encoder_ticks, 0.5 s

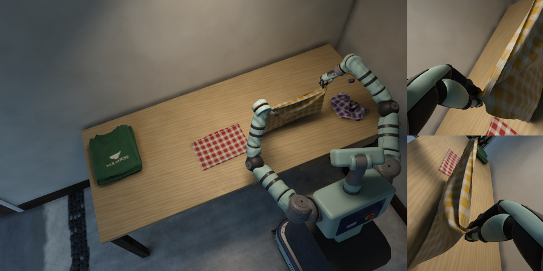R joints 107 63 -61 56 147 -101 -11, 651 -252 1082, 3 -1 -100, 44 90 0, 0, tips 13 36 105, 19 41 105, 4 39 105. L joints 89 33 -8 80 95 -134 59, 647 144 1093, 5 -2 -100, -91 42 -6, 0, tips 7 -37 104, 18 -38 104, 2 -42 107. Torso joints 152. Base. Camera -117 658 2394, 50 -12 -86, -38 -92 -9
3266,2766,1351,2689,3717,901,1918,0,13,36,105,19,41,105,4,39,105,3065,2418,1954,2963,3128,523,2722,0,7,-37,104,18,-38,104,2,-42,107,152,0,0,2048

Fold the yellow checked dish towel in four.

3237,2810,1352,2779,3707,942,1933,0,17,70,87,14,19,93,5,28,99,3031,2432,1948,3024,3162,505,2766,0,17,-68,87,14,-19,93,4,-27,98,151,0,0,2048
